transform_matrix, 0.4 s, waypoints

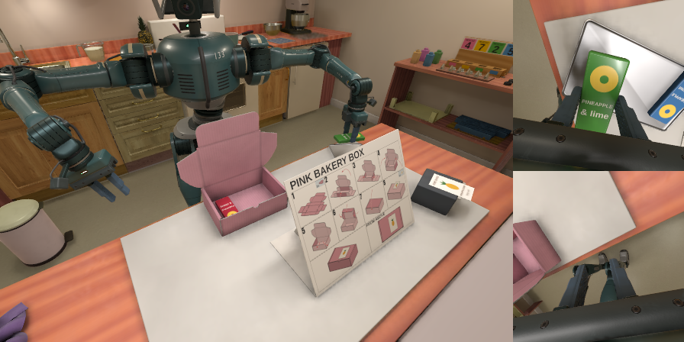R 436 -311 968, 3 35 -94, -6 -93 -35, 34. L 277 553 896, 0 1 -100, 99 -11 0, 49. Base. Camera 1026 -99 1426, -75 24 -61, 31 95 -1
right matrix: 0.998 -0.062 0.030 0.436 -0.069 -0.934 0.351 -0.311 0.007 -0.352 -0.936 0.968; gripper: 0.034
left matrix: 0.107 0.994 0.004 0.277 0.994 -0.107 0.008 0.553 0.008 0.003 -1.000 0.896; gripper: 0.049
base: 0.000 0.000 0.000

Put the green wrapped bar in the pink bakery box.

right matrix: 0.998 -0.062 0.030 0.436 -0.069 -0.934 0.352 -0.311 0.006 -0.353 -0.936 0.968
left matrix: 0.353 0.936 0.008 0.330 0.936 -0.353 0.007 0.453 0.009 0.005 -1.000 0.925; gripper: 0.047
